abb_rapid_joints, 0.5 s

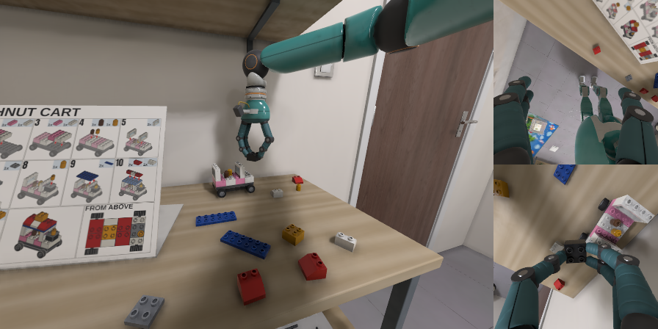R joints 88 87 -74 87 100 -84 12, 499 -441 141, -1 1 -100, 99 13 -1, 26, tips 0 -21 145, 12 21 147, -12 22 146. L joints 111 70 -59 98 110 -111 149, 456 220 342, 0 0 -100, 0 -100 0, 126, tips 0 75 145, 12 -74 147, -12 -74 147. Torso joints 449. Base. Head -46 15. Camera 170 -67 239, 67 -69 -27, -72 -70 0
T_ROB_R: MoveAbsJ [88.4,87.5,-74.2,87.2,100.5,-83.5,12.1], vmax, fine, tool0;
T_ROB_R: g_MoveTo 25.7;
T_ROB_R: Set_thumb [0.0,-21.3,145.1];
T_ROB_R: Set_index [11.5,21.2,146.7];
T_ROB_R: Set_middle [-11.5,21.6,146.3];
T_ROB_L: MoveAbsJ [111.3,70.5,-58.9,98.1,109.9,-110.6,148.5], vmax, fine, tool0;
T_ROB_L: g_MoveTo 126.1;
T_ROB_L: Set_thumb [0.0,75.1,145.4];
T_ROB_L: Set_index [11.5,-74.0,146.5];
T_ROB_L: Set_middle [-11.5,-74.1,146.5];
Set_torso [448.8];
Set_base [0.0,0.0,0.0];
Set_head [-45.9,15.4];

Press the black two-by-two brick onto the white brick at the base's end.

T_ROB_R: MoveAbsJ [88.3,78.0,-78.2,68.1,100.6,-80.3,33.3], vmax, fine, tool0;
T_ROB_R: g_MoveTo 10.7;
T_ROB_R: Set_thumb [0.0,0.5,136.1];
T_ROB_R: Set_index [11.5,2.6,140.5];
T_ROB_R: Set_middle [-11.5,3.9,140.3];
T_ROB_L: MoveAbsJ [111.6,70.6,-58.8,98.1,110.1,-110.8,148.7], vmax, fine, tool0;
Set_torso [447.6];
Set_head [-45.8,15.4];
